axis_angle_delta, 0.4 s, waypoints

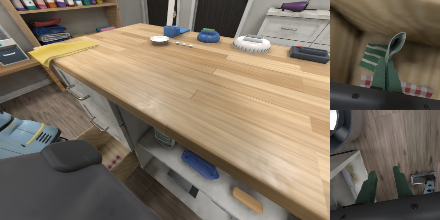R 240 -459 474, 0 -1 -100, -100 0 0, 31. L 179 616 327, -14 39 -91, 99 0 -15, 3. Base. Head 35 46. Camera 275 46 1008, 57 40 -72, 57 -82 0

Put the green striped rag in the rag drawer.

right position: 0.0 0.0 0.0
left position: 11.4 0.0 -11.4; rotation: 0.00 -1.00 0.05 4.9; gripper: 0.2
base: 0.0 0.0 0.0
